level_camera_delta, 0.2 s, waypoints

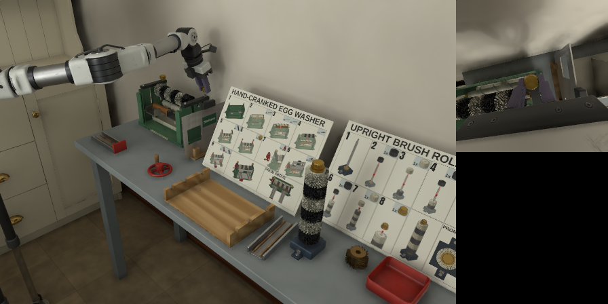R -93 540 1459, 25 94 23, 70 -1 -72, 27. Base. Camera 1529, 0 49 87, 100 0 0

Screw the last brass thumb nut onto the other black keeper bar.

R500504500500500500486 B500500500
